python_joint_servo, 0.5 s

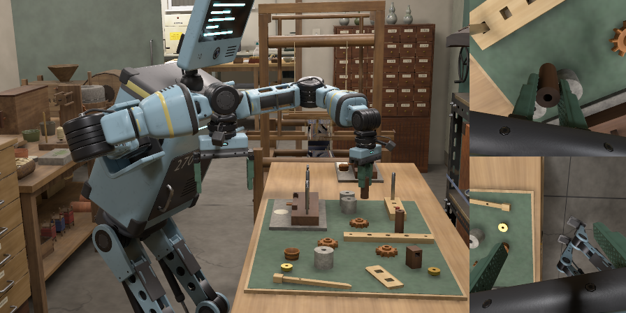R joints 145 67 -99 113 -73 101 -81, 431 -349 264, 0 1 -100, -79 -61 -1, 110. L joints 130 49 -111 89 98 -79 19, 561 321 109, 1 0 -100, -32 -95 0, 25. Torso joints 400. Base. Camera 1138 -1523 671, -49 84 -24, 87 49 -3
right.servo_j([2.539, 1.176, -1.721, 1.973, -1.273, 1.771, -1.409])
right.gripper.move(0.110)
left.servo_j([2.261, 0.848, -1.934, 1.551, 1.713, -1.371, 0.335])
left.gripper.move(0.025)
torso.move(0.400)
base.move(0.000, 0.000, 0.000)

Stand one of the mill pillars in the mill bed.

right.servo_j([2.538, 1.176, -1.721, 1.973, -1.273, 1.770, -1.409])
left.servo_j([2.443, 1.024, -1.898, 1.921, 1.767, -1.524, 0.497])
left.gripper.move(0.000)
